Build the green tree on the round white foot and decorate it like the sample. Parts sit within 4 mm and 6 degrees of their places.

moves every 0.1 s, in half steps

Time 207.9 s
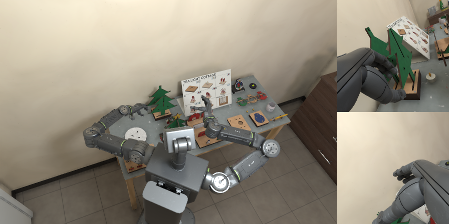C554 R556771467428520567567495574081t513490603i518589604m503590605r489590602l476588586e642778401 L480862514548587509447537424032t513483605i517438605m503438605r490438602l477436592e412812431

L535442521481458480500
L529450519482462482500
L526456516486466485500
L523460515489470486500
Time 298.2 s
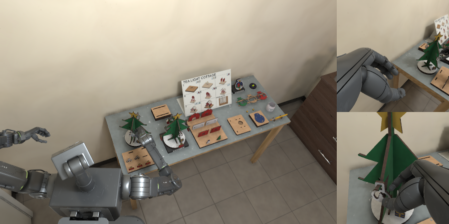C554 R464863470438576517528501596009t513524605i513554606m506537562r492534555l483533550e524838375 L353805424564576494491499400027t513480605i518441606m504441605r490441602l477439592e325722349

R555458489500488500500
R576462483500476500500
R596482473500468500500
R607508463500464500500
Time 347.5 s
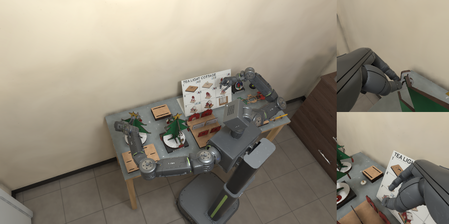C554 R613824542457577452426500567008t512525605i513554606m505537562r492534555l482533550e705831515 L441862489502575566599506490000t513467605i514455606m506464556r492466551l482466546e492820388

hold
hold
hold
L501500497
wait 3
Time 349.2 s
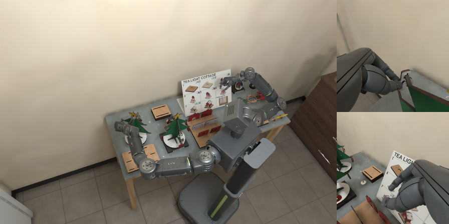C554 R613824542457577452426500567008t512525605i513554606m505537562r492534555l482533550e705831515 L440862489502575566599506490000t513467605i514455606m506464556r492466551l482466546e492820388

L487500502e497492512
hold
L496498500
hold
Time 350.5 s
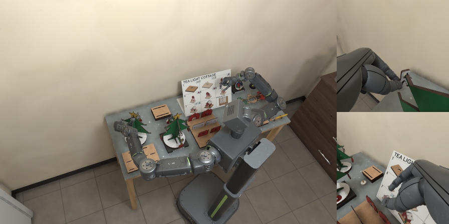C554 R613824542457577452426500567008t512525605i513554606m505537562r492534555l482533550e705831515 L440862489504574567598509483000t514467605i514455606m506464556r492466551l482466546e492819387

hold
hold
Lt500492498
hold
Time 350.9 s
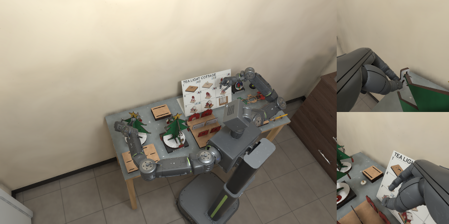C554 R613824542457577452426500567008t512525605i513554606m505537562r492534555l482533550e705831515 L441862489504574567598509483000t514467605i514455606m506464556r492466551l482466546e492819387

L501498497
L499498498
L495500498
L491500500
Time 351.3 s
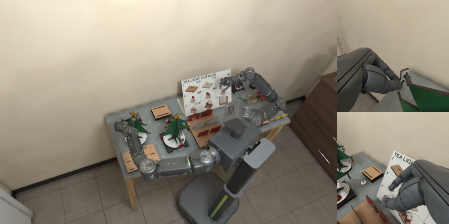C554 R613824542457577452426500567008t512525605i513554606m505537562r492534555l482533550e705831515 L440862489504574567598509483000t514467605i514455606m506464556r492466551l482466546e492819387

L489500501
L491498500
hold
hold
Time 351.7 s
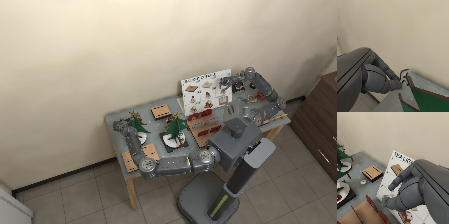C554 R613824542457577452426500567008t512525605i513554606m505537562r492534555l482533550e705831515 L439862489504574567598509483000t513467605i514455606m506464556r492466551l482466546e492819388

hold
hold
L503498501498504501500
L505498502498508501500
L509496500498508501500
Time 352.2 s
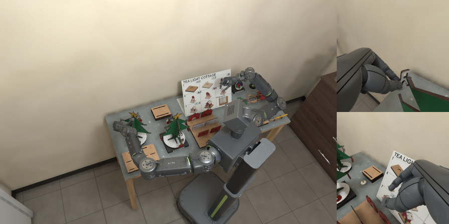C554 R613824542457577452426500567008t512525605i513554606m505537562r492534555l482533550e705831515 L439862489505575566598509481000t513467605i514455606m506464556r492466551l482466546e492819389

L511496499
L512496497
L509498496t499492497i501507498
hold
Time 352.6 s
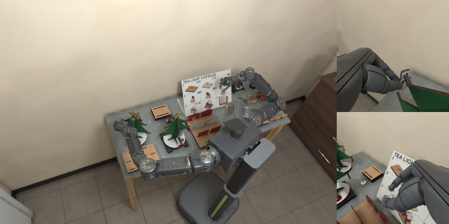C554 R613824542457577452426500567008t512525605i513554606m505537562r492534555l482533550e705831515 L441862489507575566597510479000t513467605i514455606m506464556r492466551l482466546e492819388

hold
L504498498
Lt502492498
hold
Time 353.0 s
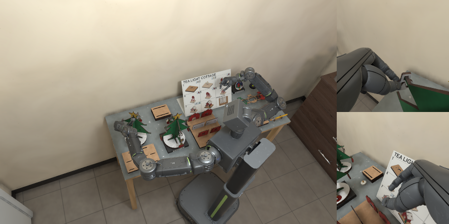C554 R613824542457577452426500567008t512525605i513554606m505537562r492534555l482533550e705831515 L441862489507575566597510479000t511467605i514455606m506464556r492466551l482466546e492819388

hold
L505500497502490495500
L509502496503480488500
L513504496505472482500
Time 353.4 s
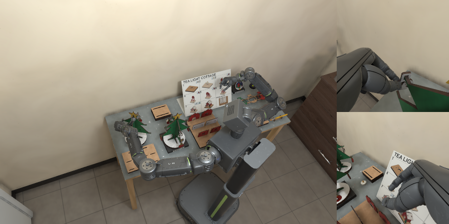C554 R613824542457577452426500567008t512525605i513554606m505537562r492534555l482533550e705831515 L441862489506574566598507483000t512467605i514455606m506464556r492466551l482466546e492819387

L513504496506470481500
L513504496505478487500
L512504497503488492500
L507504496
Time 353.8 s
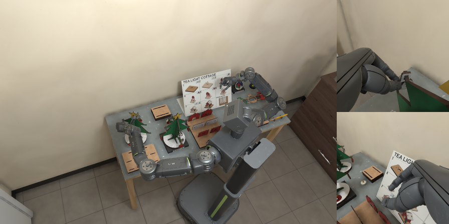C554 R613824542457577452426500567008t512525605i513554606m505537562r492534555l482533550e705831515 L443863488503572569600499497000t512467605i514455606m506464556r492466551l482466546e492821387

Lt502494498i501505499
Lt500498499i500502499
Lt500501500i500499500
Lt500501500
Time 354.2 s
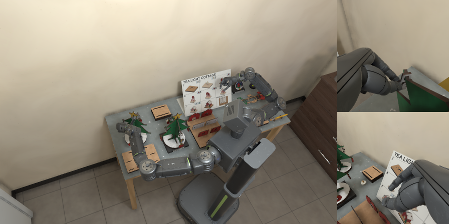C554 R613824542457577452426500567008t512525605i513554606m505537562r492534555l482533550e705831515 L444863488503572569600498497000t512469605i514456606m506464556r492466551l482466546e492821387

Lt500501500i499497501
Lt500501500i499496501
Lt500504499i499492500m500500501r500500501l500500501
Lt501507499i499491499m500500503r500500502
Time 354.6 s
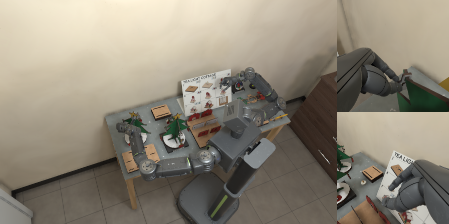C554 R613824542457577452426500567008t512525605i513554606m505537562r492534555l482533550e705831515 L444863488503572569600498497001t512471605i513452607m506464556r492466551l482466546e492821387

Lt501505499i500494499m500500505r500500503l500500501
Lr500500502l500500501
Li500499500r500500502l500500501
Lt500499500m500500502l500500501
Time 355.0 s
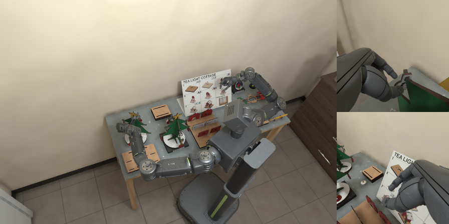C554 R613824542457577452426500567008t512525605i513554606m505537562r492534555l482533550e705831515 L444863488503572569600498497008t513476604i513446606m506464561r492466554l481466548e492821387

Lr500500502l501500501
hold
Ll500500501
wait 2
L500484482
L498468468500502500500l501501501
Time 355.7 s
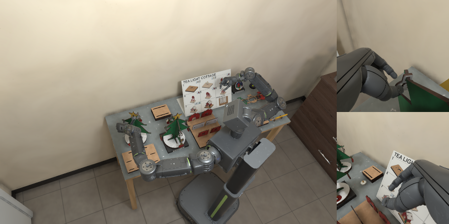C554 R613824542457577452426500567008t512525605i513554606m505537562r492534555l482533550e705831515 L443862487503572569600498497007t513475604i513446606m506464563r492466556l481466549e492821387

L495460453500512500500
L496462446498524501500
L501476442497536504500
L505490437497542504500
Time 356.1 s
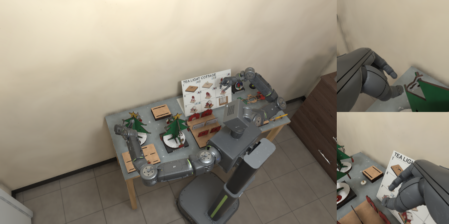C554 R613824542457577452426500567008t512525605i513554606m505537562r492534555l482533550e705831515 L443857479512573567599499484007t513475604i513446606m506464563r492466556l482467550e494817379

L509506431497546504500
L512520425497546504500
L515534421497546504500
L519544420497546504500
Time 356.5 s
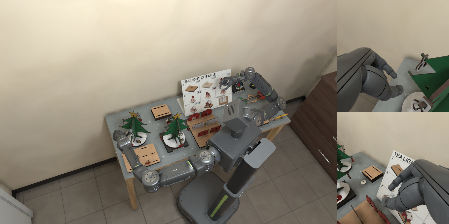C554 R613824542457577452426500567008t512525605i513554606m505537562r492534555l482533550e705831515 L446861467527575560591500459007t513475604i513446606m506464563r492466556l482467550e497817370

L523556420497546504500
L526562421497546504500
L529566423497548504500
L532568429497548504500
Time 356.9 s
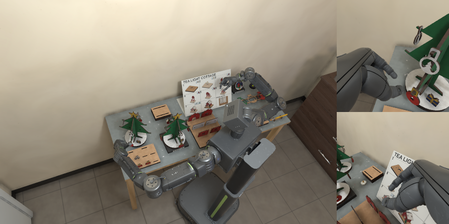C554 R613824542457577452426500567008t512525605i513554606m505537562r492534555l482533550e705831515 L450871453541576550578500437007t513475604i513446606m506464563r492466556l482467550e499820364

L533568435497548504500
L532568442497548504500
L530564452497548504500e495520518
L530562461497546504500e491522527
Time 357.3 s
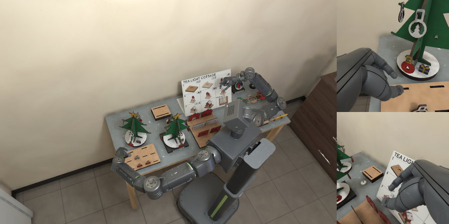C554 R613824542457577453426500567008t512525605i513554606m505537562r492534555l482533550e705831515 L455882444551578537558500419007t513475604i513446606m506464563r492466556l482467550e500823365

L528554475497546504500e490524534
L526546485497544504500e488526539
L519530493497532504500
hold
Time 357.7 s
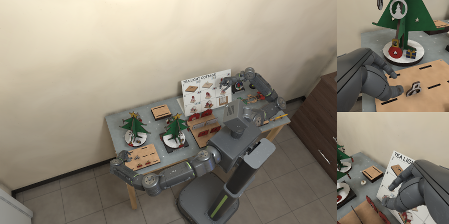C554 R613824542457577452426500567008t512525605i513554606m505537562r492534555l482533550e705831515 L459890441556579524539500408007t513475604i513446606m506464563r492466556l482467550e498827370

L505502497498508501500
hold
L502498499
hold
L504508500
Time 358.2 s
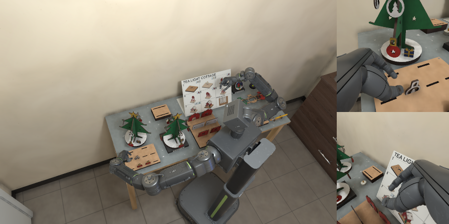C554 R613824542457577453426500567008t512525605i513554606m505537562r492534555l482533550e705831515 L459890441557579522537500407007t513475604i513446606m506464563r492466556l482467550e498828371

L514524502
L522538505
L528546507
L526544507
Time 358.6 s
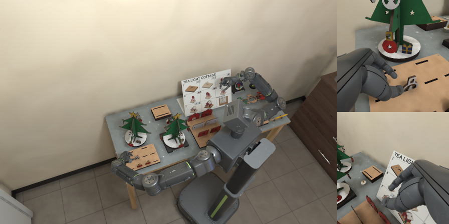C554 R613824542457577453426500567008t512525605i513554606m505537562r492534555l482533550e705831515 L462895441557579522537499407007t513475604i513446606m506464563r492466556l482467550e498829371

L524538508
L519526506
L512516503
hold
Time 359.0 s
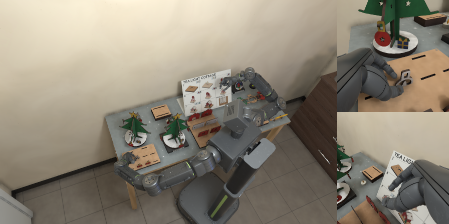C554 R613824542457577452426500567008t512525605i513554606m505537562r492534555l482533550e705831515 L465900443557579522537499407007t513475604i513446606m506464563r492466556l482467550e498831371

hold
Lt500495500i500505500
hold
Lt500495500i500506500
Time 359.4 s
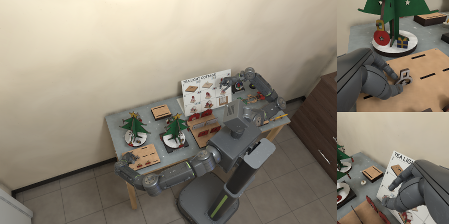C554 R613824542457577453426500567008t512525605i513554606m505537562r492534555l482533550e705831515 L465901443557579522537500407002t513471604i513449606m506464563r492466556l482467550e499832371

Lt500496500i501506500
Lt500496500i501506500
Lt500496500i501506499
Lt500499500i500503499
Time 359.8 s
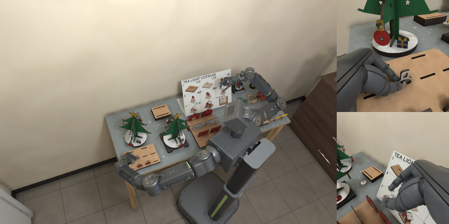C554 R613824542457577453426500567008t512525605i513554606m505537562r492534555l482533550e705831515 L465901443557579522537500407000t513468605i514454606m506464563r492466556l482467550e499832371

Lt501494498i501507498m500500498r500500498l500500499
Li501506498m500500497l500500498
Lt500493498i501507498r500500497
Lm500500497l501500498
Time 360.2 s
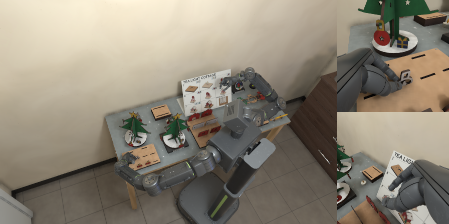C554 R613824542457577452426500567008t512525605i513554606m505537562r492534555l482533550e705831515 L465901443557579522537499407000t513468605i514455606m506464560r492466554l482467548e499832371

Lr500500498l501500498
L502496499t501494498m500500498r500500498
L501482497
L502464499500498500500
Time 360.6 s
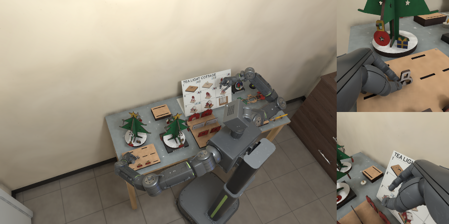C554 R613824542457577452426500567008t512525605i513554606m505537562r492534555l482533550e705831515 L465900443557579522537499407000t513468605i514455606m506464558r492466551l483467546e499831371

L506446504500486500500
L515436508499472498500m500499499r500499499l500499499
L528430520501460497500
L540426532501456497500
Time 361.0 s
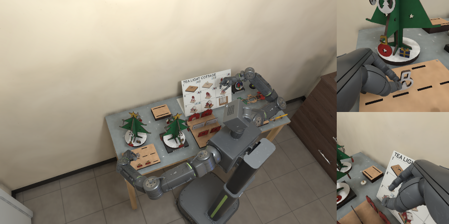C554 R613824542457577452426500567008t512525605i513554606m505537562r492534555l482533550e705831515 L467891444554579528548498412000t513468605i514455606m506463557r492465550l482466546e500825364

L553426545503454496500
L561426557504454498500
L567428563504454498500
L569430569504456498500
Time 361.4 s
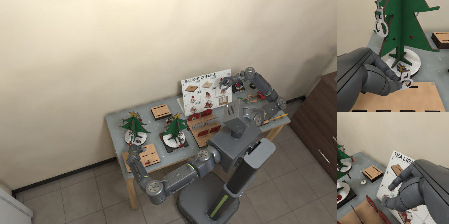C554 R613824542457577452426500567008t512525605i513554606m505537562r492534555l482533550e705831515 L475880453545579541569498428000t513468605i514455606m506463556r492465550l482466545e504818356

L569432573505458496500
L566434577505456496500
L557440577505454497500
L545444574506452499500
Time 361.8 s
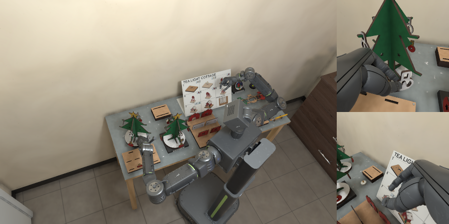C554 R613824542457577452426500567008t512525605i513554606m505537562r492534555l482533550e705831515 L486870465536578551584496446000t513468605i514455606m506463556r492465550l482466545e503818358

L531452567506450499500
L518460560504450498500
L500468549504452498500
L484478537504456498500
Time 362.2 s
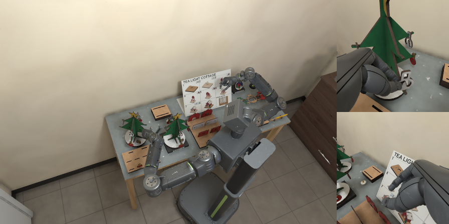C554 R613824542457577453426500567008t512525605i513554606m505537562r492534555l482533550e705831515 L489863476521577560596497471000t513468605i514455606m506463556r492465550l482466545e498821368

L482486522502468499500
L489494510502482499500
hold
hold
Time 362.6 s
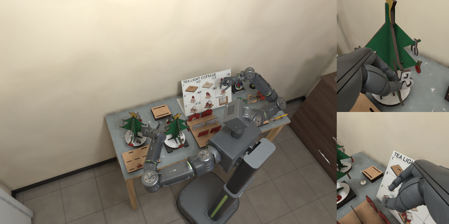C554 R613824542457577452426500567008t512525605i513554606m505537562r492534555l482533550e705831515 L487861479512577563599497485000t513468605i514455606m506463556r492465550l482466545e496823373

hold
hold
L493502499502496499500
L487502500504492498500
L484502499
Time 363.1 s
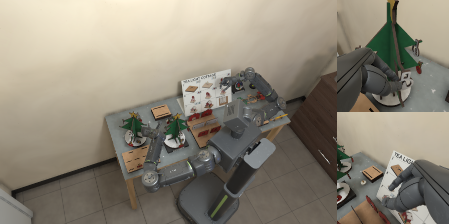C554 R613824542457577452426500567008t512525605i513554606m505537562r492534555l482533550e705831515 L486862479511576564599496487000t513468605i514455606m506463556r492465550l482466545e496824373

L487500500
L489500501503498501500
L491498500
hold
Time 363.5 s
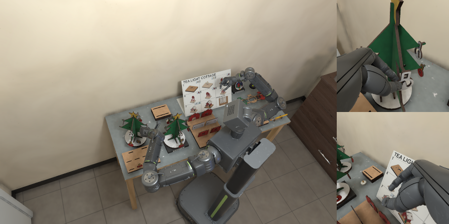C554 R613824542457577452426500567008t512525605i513554606m505537562r492534555l482533550e705831515 L484862480510575565599496489000t513468605i514455606m506463556r492465550l482466545e496824373

L497498499
hold
hold
hold
L491502500500504500500
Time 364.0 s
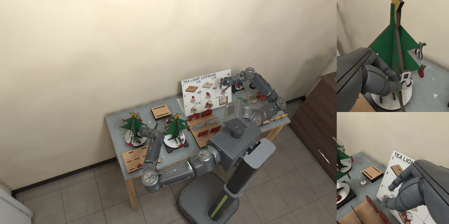C554 R613824542457577452426500567008t512525605i513554606m505537562r492534555l482533550e705831515 L483862480510575565599496489000t513468605i514455606m506463556r492465550l482466545e496824373

L483504502500506500500
L481506503500506500500
L487506500
L494506501
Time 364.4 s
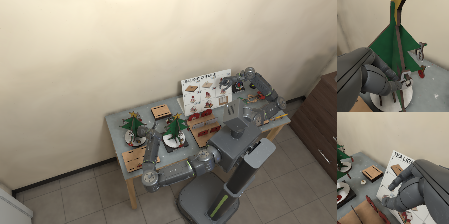C554 R613824542457577452426500567008t512525605i513554606m505537562r492534555l482533550e705831515 L480863480512575565599496486000t513468605i514455606m506463556r492465550l482466545e496824373

Lt501495499i501505499
Lt500498500i500502500
Lt500501500i500499500
L501498497i500498500
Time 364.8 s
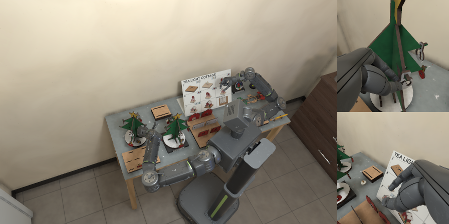C554 R613824542457577452426500567008t512525605i513554606m505537562r492534555l482533550e705831515 L480863481512575565599496486000t512469605i514454606m506463556r492465550l482466545e496824373

Lt500502499i500498500
Lt500502500i499498500
Lt500506500i499494500m500500501r500500501l500500501
Lt500506500i499493500m500501503r500501502
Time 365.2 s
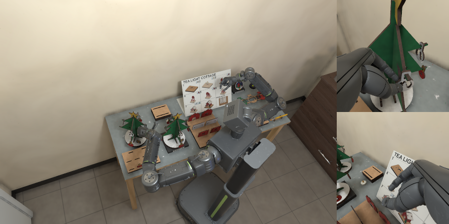C554 R613824542457577452426500567008t512525605i513554606m505537562r492534555l482533550e705831515 L480863480512575565599496486004t512473605i513450606m506463557r492465551l482466546e496824373

Lt500504500m500500502r500502503l500500502
Lm500500502l500500502
Lm500500502r500500502
Li500500499l500500501
Lm499500502r500500501l500500501
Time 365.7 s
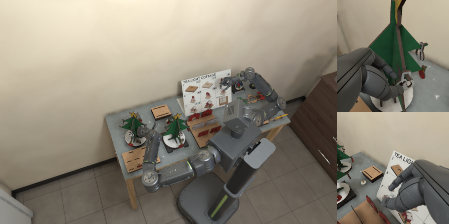C554 R613824542457577452426500567008t512525605i513554606m505537562r492534555l482533550e705831515 L480863480512575565599496486008t512475605i513446605m506463561r492467554l482466548e496824373

Lr500500501
Lm500500501l500501502
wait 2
L497482484
L490466469500502500500
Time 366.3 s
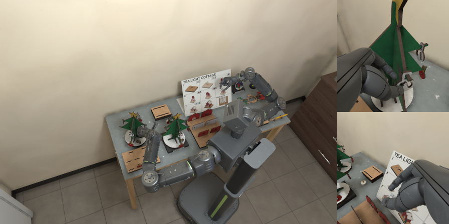C554 R613824542457577452426500567008t512525605i513554606m505537562r492534555l482533550e705831515 L480862479512575565599496486008t512476605i513446605m506463562r492467555l482467550e496824373

L482458453500512500500
L478460442500526500500
L472476429501536502500
L467494418501542502500
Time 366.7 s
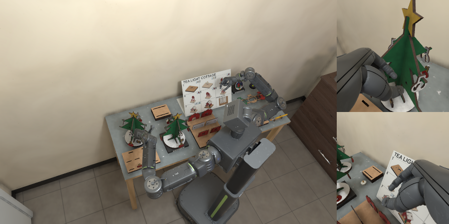C554 R613824542457577452426500567008t512525605i513554606m505537562r492534555l482533550e705831515 L476857470521575562596496472008t512475605i513446605m506463562r492467555l482467550e500819363

L464516408503546501500
L461532401503546501500
L458548396504546503500
L457560394504544503500
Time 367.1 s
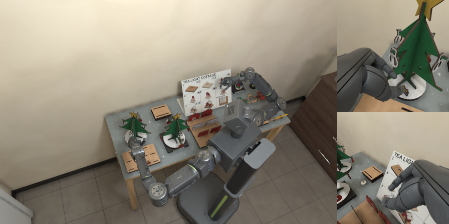C554 R613824542457577452426500567008t512525605i513554606m505537562r492534555l482533550e705831515 L471863454537575555585496448008t512475605i513446605m506463562r492467555l482467550e506814353

L457568394504544503500
L462574399504546503500
L469578404504546503500
L476578414504548503500
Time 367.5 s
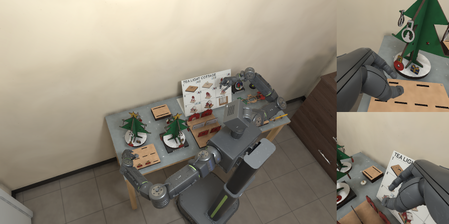C554 R613824542457577452426500567008t512525605i513554606m505537562r492534555l482533550e705831515 L465876437550574545569497428008t512475605i513446605m506463562r492467555l482467550e507815351

L484578426504548503500
L490572438504548503500
L499566458504548503500
L507554474501546502500
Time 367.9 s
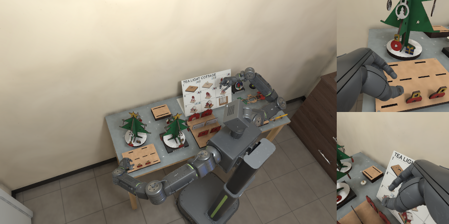C554 R613824542457577453426500567008t512525605i513554606m505537562r492534555l482533550e705831515 L463888427559574532548499412008t512475605i513446605m506463562r492467555l482467550e503821358

L509536487501532502500e480524541
hold
hold
hold
